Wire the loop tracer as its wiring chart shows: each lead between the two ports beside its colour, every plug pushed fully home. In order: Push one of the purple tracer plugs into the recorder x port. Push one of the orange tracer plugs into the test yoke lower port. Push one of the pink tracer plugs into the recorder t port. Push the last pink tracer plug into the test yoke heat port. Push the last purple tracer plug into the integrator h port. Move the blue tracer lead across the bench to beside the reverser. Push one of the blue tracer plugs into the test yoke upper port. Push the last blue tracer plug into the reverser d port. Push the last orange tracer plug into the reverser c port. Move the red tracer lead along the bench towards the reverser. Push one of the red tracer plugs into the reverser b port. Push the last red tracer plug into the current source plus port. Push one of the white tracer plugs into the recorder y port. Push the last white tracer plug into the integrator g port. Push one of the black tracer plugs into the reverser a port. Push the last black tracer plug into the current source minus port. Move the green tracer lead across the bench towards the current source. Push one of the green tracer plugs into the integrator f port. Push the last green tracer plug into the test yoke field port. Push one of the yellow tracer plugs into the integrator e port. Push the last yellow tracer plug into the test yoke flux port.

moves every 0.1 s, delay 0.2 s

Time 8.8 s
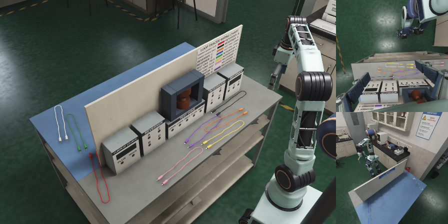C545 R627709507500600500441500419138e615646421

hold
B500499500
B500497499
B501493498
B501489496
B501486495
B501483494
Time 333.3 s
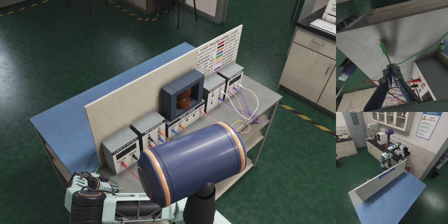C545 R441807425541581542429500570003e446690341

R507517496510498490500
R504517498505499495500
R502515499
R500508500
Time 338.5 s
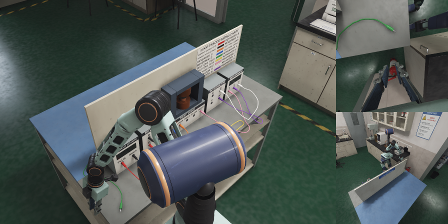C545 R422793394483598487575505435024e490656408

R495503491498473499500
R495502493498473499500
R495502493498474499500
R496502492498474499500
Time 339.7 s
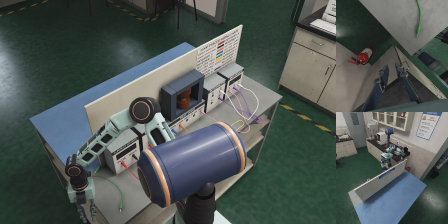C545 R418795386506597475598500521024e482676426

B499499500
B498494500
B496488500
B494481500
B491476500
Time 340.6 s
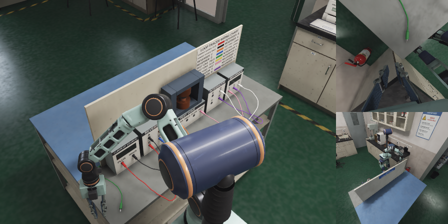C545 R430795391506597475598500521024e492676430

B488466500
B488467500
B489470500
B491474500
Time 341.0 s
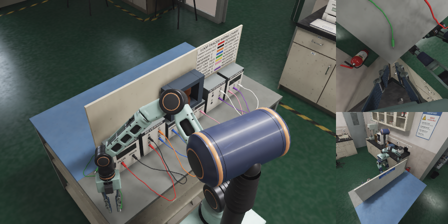C545 R445795398506597475598500521024e507676436

B493479500
B495484499
B496491499
hold
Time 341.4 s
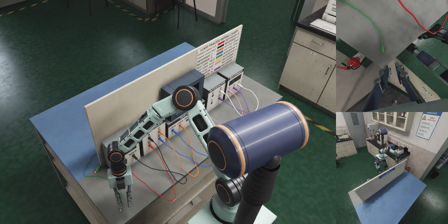C545 R455795402505597475598500521024e518676441

hold
hold
R500500501
hold
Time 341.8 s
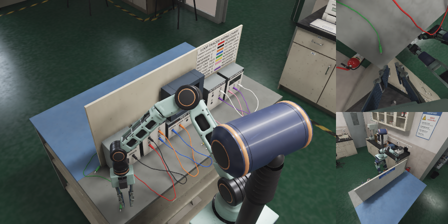C545 R456795403505597475598500520024e521676442

hold
R494503508
R487506517
R483509522
R482511522
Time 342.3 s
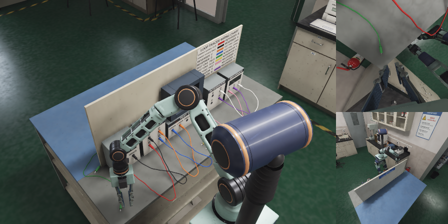C545 R455796404505597475598500520024e520677443

R488514516
R494516508
R498510503
hold
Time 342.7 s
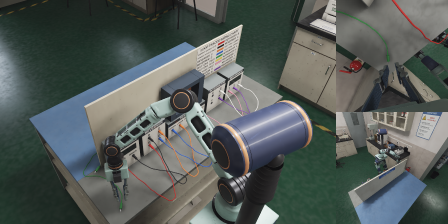C545 R449801413506596474598499521024e516685446

R500500500
hold
R499501499500501500500
R497506498501506501500
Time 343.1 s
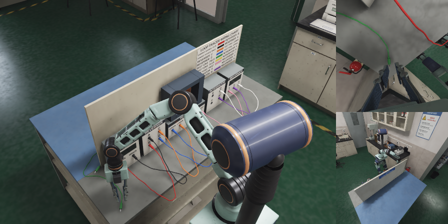C545 R448803414506597475598500521024e515686446

R496512496503511501500
R496517495504513500500
R496520496503512500500
R497519498502507500500
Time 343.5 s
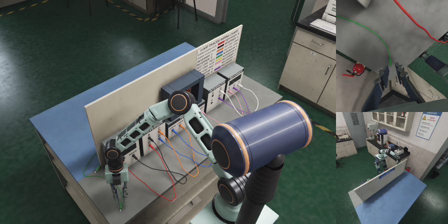C545 R447806413503597476599500512024e514686445

R499516500
R500513500
R500509500
R500505500
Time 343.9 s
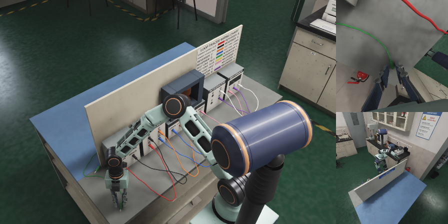C545 R446814412501598479600499501024e510688442

R500503500
hold
R500502500500501500500
hold
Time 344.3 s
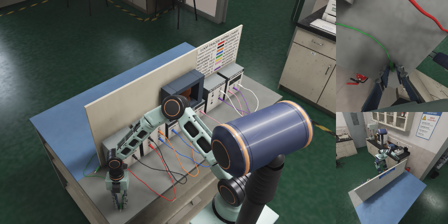C545 R446816412500598479600500501024e509689442

hold
R500502500500500500490
R500502500500500500490
R500502500500500500490
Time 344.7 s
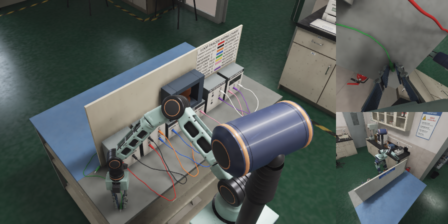C545 R446816412500598479600500500024e509689442

R499502500500500500484
hold
hold
hold
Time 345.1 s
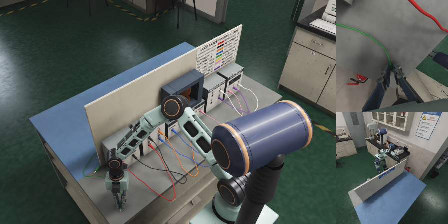C545 R446816412500598480600500500012e509689442

hold
R500501500
R500496500
R500489500
R500476500
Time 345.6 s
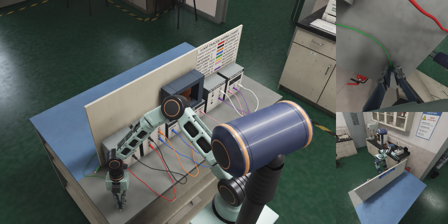C545 R446816412500598480600500500011e509689442

R500464500
R499452501499500500500
R497444502498501500500
R494439504496503499500
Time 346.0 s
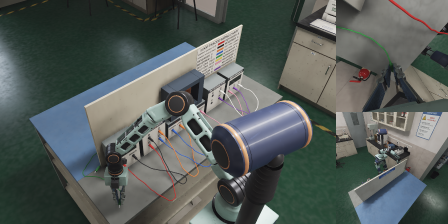C545 R446804412500598480600500500011e512683441

R491439506495505499500e520484500
R486437510493508500500e518488502
R483439513491510500500e513493502
R477437516490513501500e509497503
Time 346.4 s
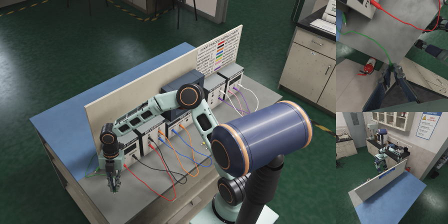C545 R443778414498597475600500494011e522672440

R473437519488515502500
R470438522487516503500
R469439525486517504500
R467438526486519505500
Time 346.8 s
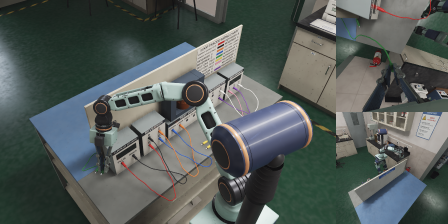C545 R433751421490592462597500475011e526670441

R467439526486520507500
R468438525486520508500
R471440524487519509500
R474438522488520510500
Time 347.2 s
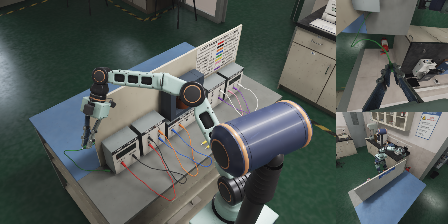C545 R419724432470581450586500449011e525673442

R478439520489521510500
R482437517490521510500
R486438514492520509500
R490438511495520508500
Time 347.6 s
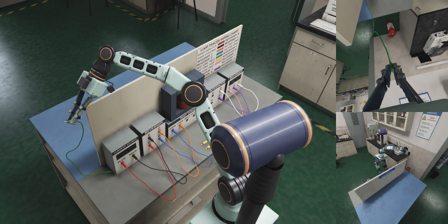C545 R409698441445567450567500426011e525672441

R494438508497520506500
R498437504498520504500
R503438502499519502500
R509444499501519499500
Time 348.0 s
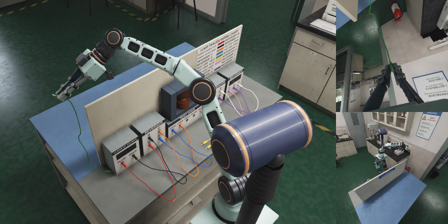C545 R405671445426557465543500409011e531663435

R514451495501518496500
R521461491501517494500
R527474489501516492500
R533487487501515491500
